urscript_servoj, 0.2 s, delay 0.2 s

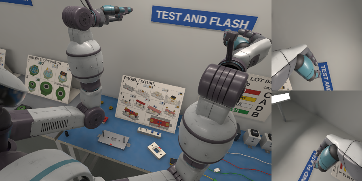R joints 75 25 19 130 22 -86 93, 667 -421 705, 87 47 11, 47 -88 6, 9, tips 21 37 153, 23 79 155, 8 54 93. L joints 84 -17 -4 120 -8 -99 109, 762 36 693, 74 -67 12, -64 -64 43, 9, tips 21 -37 153, 23 -79 155, 8 -54 93. Torso joints 460. Camera 50 -398 858, 72 37 -59, 49 -87 4
servoj([1.3030, 0.4388, 0.3337, 2.2704, 0.3879, -1.5089, 1.6233]) # right
rq_move(236) # right
set_thumb([0.021, 0.037, 0.153]) # right
set_index([0.023, 0.079, 0.155]) # right
set_middle([0.008, 0.054, 0.093]) # right
servoj([1.4699, -0.2885, -0.0668, 2.0968, -0.1466, -1.7298, 1.9086]) # left
rq_move(236) # left
set_thumb([0.021, -0.037, 0.153]) # left
set_index([0.023, -0.079, 0.155]) # left
set_middle([0.008, -0.054, 0.093]) # left
set_torso([0.460])

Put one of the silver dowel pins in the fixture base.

servoj([1.3067, 0.4378, 0.3278, 2.2714, 0.3830, -1.5104, 1.6260]) # right
set_middle([0.008, 0.054, 0.092]) # right
servoj([1.4430, -0.2188, -0.1038, 2.1158, -0.0749, -1.7341, 1.9283]) # left
set_middle([0.008, -0.054, 0.092]) # left
